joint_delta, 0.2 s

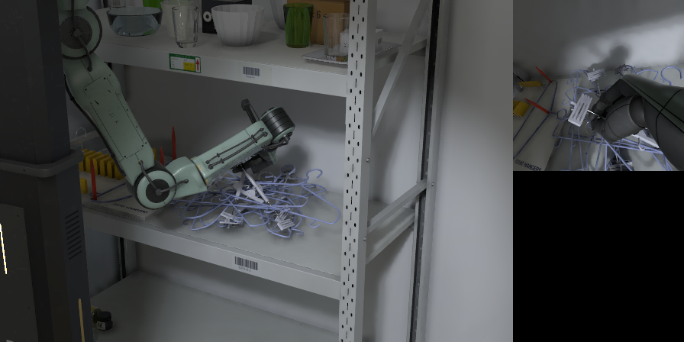R joints 39 17 96 49 -102 8, 562 -132 155, -8 77 -63, 96 -12 -27, 0, tips 20 52 146, 31 64 150, 7 62 149, -14 52 65. Torso joints 631. Base. Camera -1274 -1101 901, 84 41 -35, 44 -90 -1

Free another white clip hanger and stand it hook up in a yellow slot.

R499496505497497492500t500496501i500500500m500502500r500498505 B500500500
